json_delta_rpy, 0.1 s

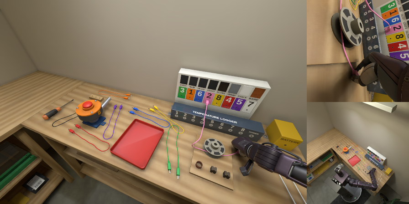R 507 -306 12, 22 -40 -89, 87 49 0, 4, tips 13 28 104, 13 51 105, 5 37 56, -8 35 50, -18 34 46. Base. Head 11 40. Camera 134 14 553, 76 15 -64, 20 -98 0

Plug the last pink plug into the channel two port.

{"arm": {"position": {"x": -0.1, "y": -0.4, "z": 3.2}, "grip": 0.00, "thumb": {"thumb_x": 0.4, "thumb_y": 2.3, "thumb_z": -0.8}, "index": {"index_x": 0.4, "index_y": -2.1, "index_z": -0.8}}}
